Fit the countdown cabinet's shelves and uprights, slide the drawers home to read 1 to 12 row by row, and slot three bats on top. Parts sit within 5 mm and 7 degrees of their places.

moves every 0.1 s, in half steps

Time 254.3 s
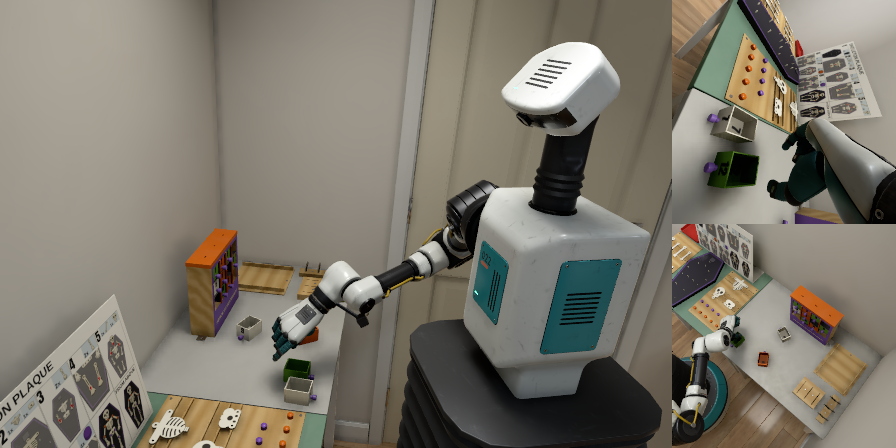C523 R485692490457587522447496415032t515514624i515579625m506543574r490540566l479539560e589635531

R555518443515454522500
R551518448513462523500
R549518451513468523500
R542514458512474522500
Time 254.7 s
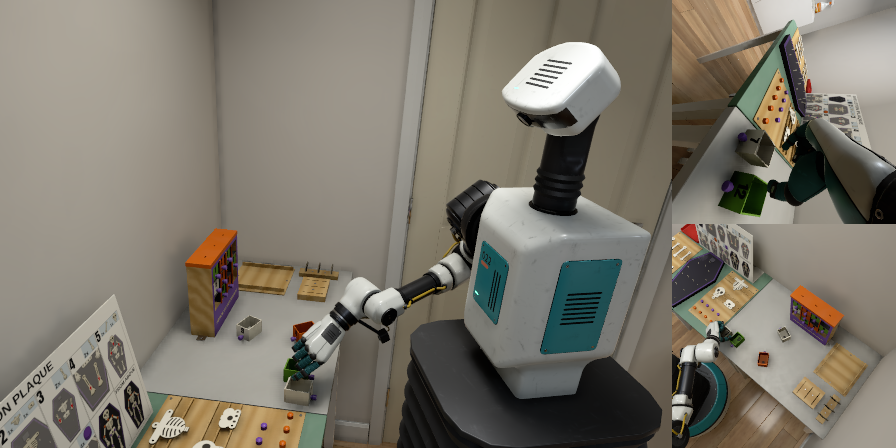C523 R495695480438577516472498404032t515514624i515579625m506543574r490540566l479539560e601639524

R533512464509480518500
R519506479507488512500
hold
hold
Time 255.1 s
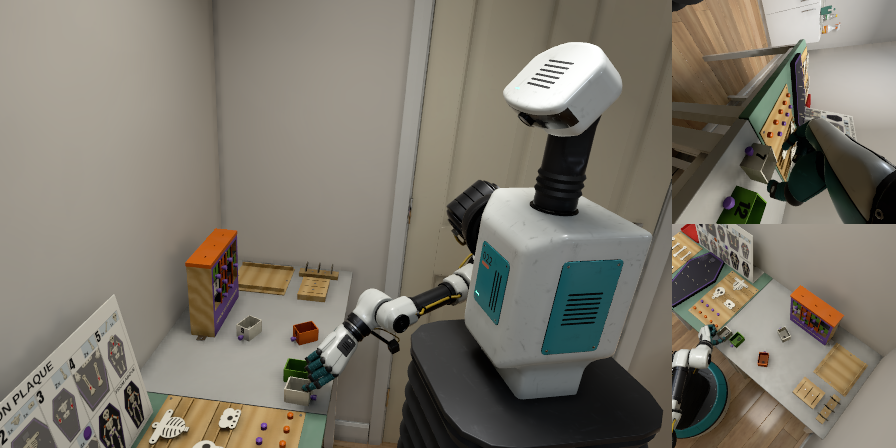C523 R500696476430570514481500402032t515514624i515579625m506543574r490540566l479539560e609641518

hold
hold
hold
R495500497
hold
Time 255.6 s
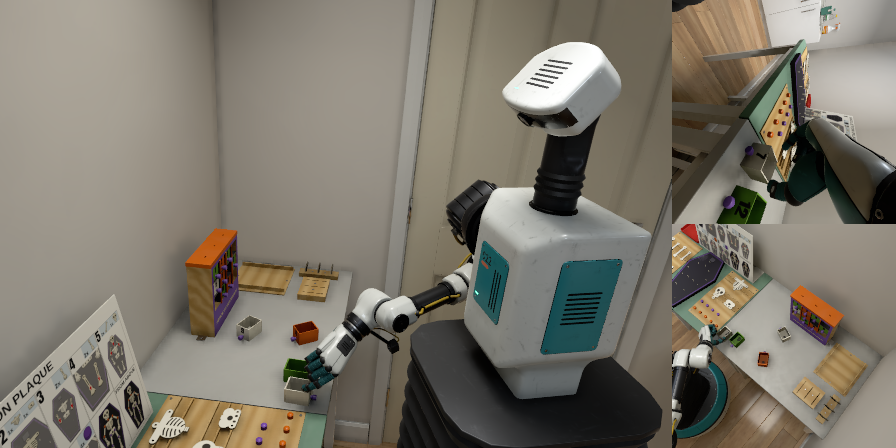C523 R499697476430571513481500402032t515514624i515579625m506543574r490540566l479539560e608641518

hold
hold
R498514496
R499530494
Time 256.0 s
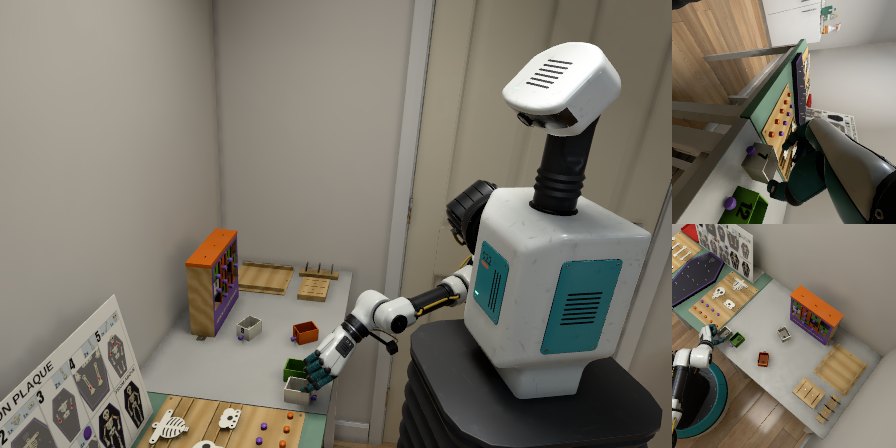C523 R499699476430571514481500402032t515514624i515579625m506543574r490540566l479539560e608642517

R499538494
R499534494
R498520496
hold
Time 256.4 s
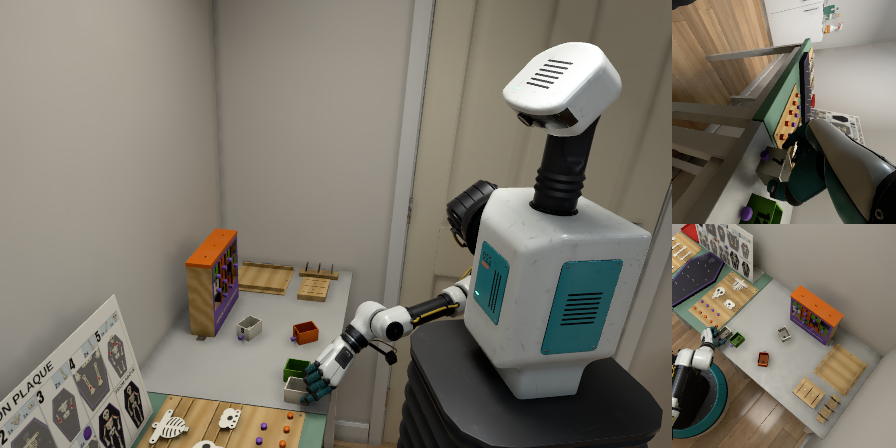C523 R499704475430570514481500402032t515514624i515579625m506543574r490540566l479539560e609647511

R498500499
hold
Rt500506500i500495500
hold
Ri500495500
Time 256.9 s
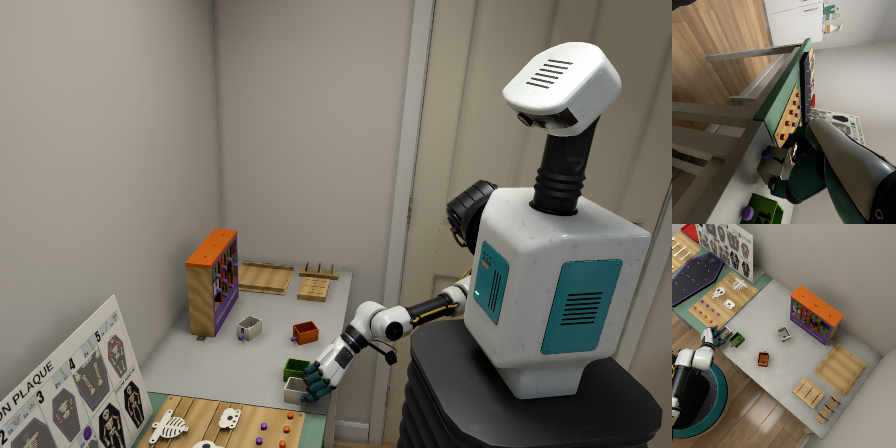C523 R499705475430571514481500402026t515518624i515576626m506543574r490540566l479539560e609647511

Rt500499500i500498500
Rt500505499i500494499r500500499
Rt501511498i501488498m500500497r500500497l500500497
Rt501517497i501485497l501500497
Rm500500497r500500497
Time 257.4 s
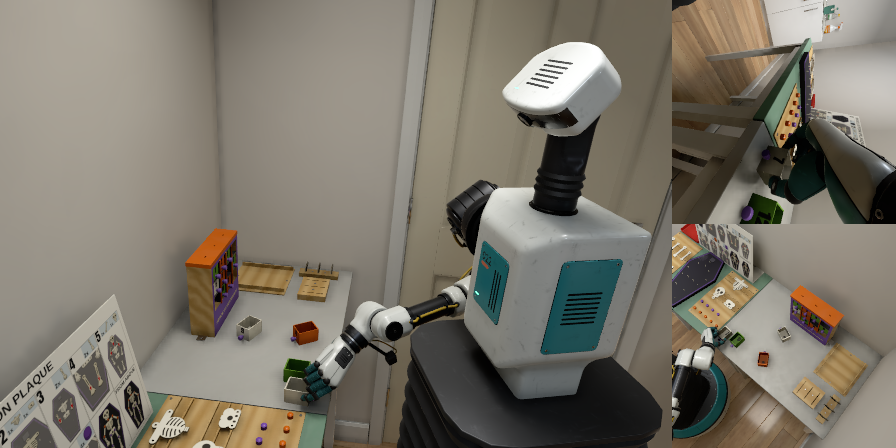C523 R499705475430571514481500402024t515519624i515574625m506543572r490540564l479539557e609647511

R499486497t501516497i502484497m500500497r500500497l501501498
R499468497m500500497l501500498
R497446498m500500497r500500497l500500498
R492430502m500500497r500500497l500500498
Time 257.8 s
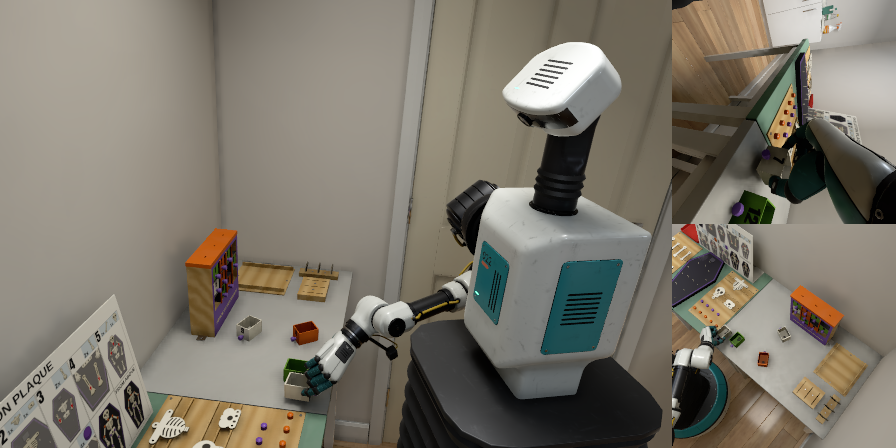C523 R499699475431571514481500402024t515520624i516573625m506543568r490540561l479540555e608644515

R473426508502496497500
R447436518506494494500t501516497m500500497r500501497l500501498
R420450526510490492500
R407464535511490491500
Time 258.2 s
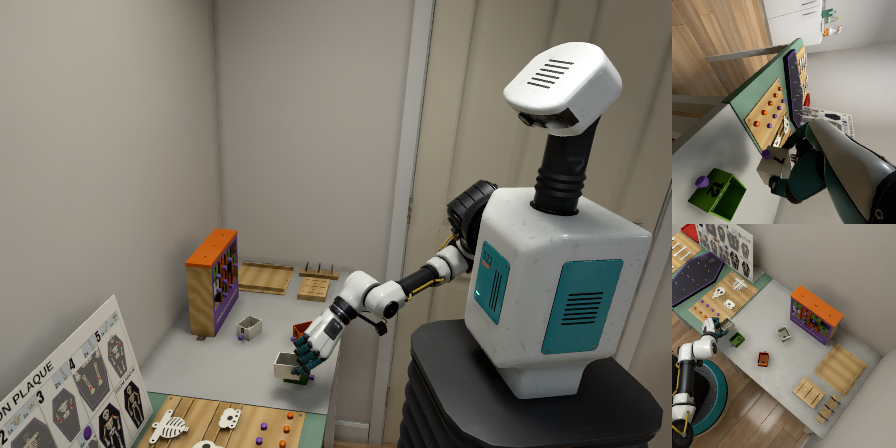C523 R490687479432572513485504401024t515520624i516573625m507544565r491541557l479540553e594634531

R407470539509488489500m500501498r499501499l500501499
R411472544508488491500
R416470547507488493500
R420468552506488494500m500501499r500501499l500501499
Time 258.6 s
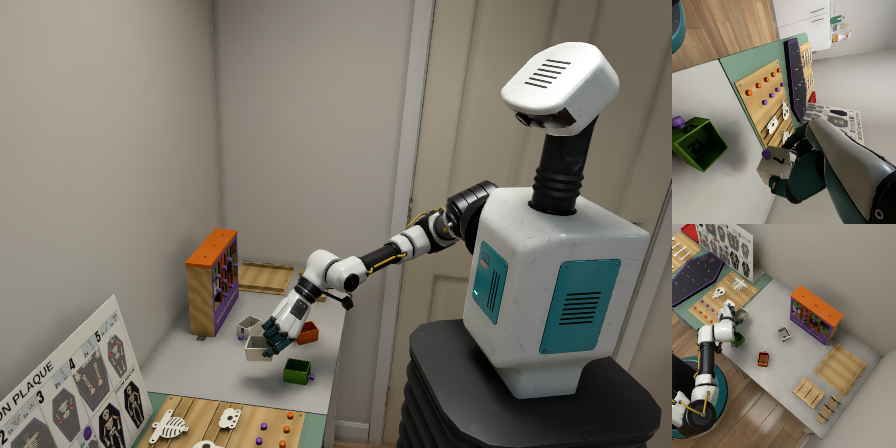C523 R473682487436576512494511401024t515520624i516573625m507545563r490542557l478541552e574627537

R428466555503486495500
R433464561502486497500
R447468558501488498500
R462474547500492500500
